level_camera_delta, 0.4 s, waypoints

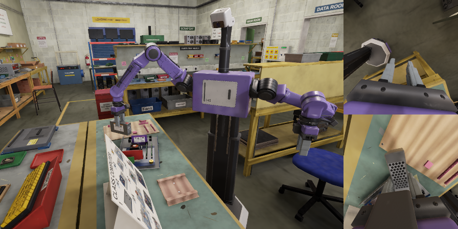R -351 475 1167, -1 100 0, 44 0 90, 39. L 546 423 705, 0 100 0, -31 0 -95, 33. Base. Camera 599, -1 34 94, 100 2 0

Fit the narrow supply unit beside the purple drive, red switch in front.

R622499483499439499461 L502501500500500500500 B500500500
